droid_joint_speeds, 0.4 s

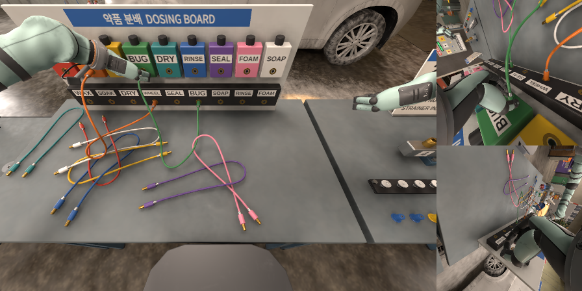R joints 22 71 20 116 127 -94 -65, 475 -348 1075, 80 -1 -60, -19 95 -27, 0, tips 15 31 90, 16 48 92, 5 37 63. L joints 82 75 -64 90 123 -51 -84, 641 252 1042, 80 3 -61, 17 95 27, 14, tips 14 -29 103, 16 -56 93, 4 -56 107. Torso joints 216. Base. Head 0 45. Camera 155 -1 1329, 59 0 -81, 0 -100 0

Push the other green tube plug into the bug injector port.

[0.00, 0.00, 0.00, 0.00, 0.00, 0.00, 0.00, 1.00, 0.000, 0.000, 0.000, 0.000, 0.000, 0.000, 0.000, 0.000, 0.000, 0.00, 0.00, 0.00, 0.00, 0.00, 0.00, 0.00, 0.64, 0.001, 0.004, -0.001, 0.000, 0.000, 0.000, 0.000, 0.000, 0.000, 0.000, 0.000, 0.000, 0.000, 0.00, 0.00]
